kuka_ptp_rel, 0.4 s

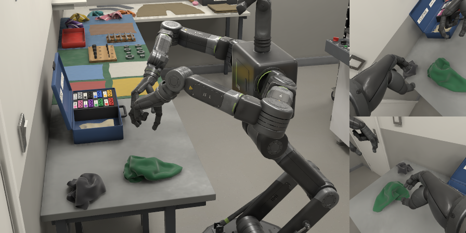R joints 105 38 -99 112 73 -39 81, 466 23 1048, -14 55 -83, 96 28 2, 31, tips 15 24 125, 24 70 125, 6 70 126, -10 40 66, -22 39 60. L joints 112 65 -92 106 95 -60 12, 501 252 1108, 8 -6 -99, -85 52 -10, 42, tips 15 -18 124, 24 -76 126, 7 -75 125, -10 -40 66, -21 -39 60. Torso joints 290. Base. Camera 679 1623 1808, -18 -88 -44, -98 20 -1

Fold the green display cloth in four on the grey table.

R: PTP_REL {A1 5.97, A2 -7.09, A3 -1.31, A4 -1.31, A5 1.69, A6 -11.47, A7 -3.05}
R: GRIP(30.7)
L: PTP_REL {A1 -2.05, A2 0.28, A3 -1.03, A4 0.39, A5 -1.44, A6 -0.47, A7 0.54}
L: GRIP(42.3)
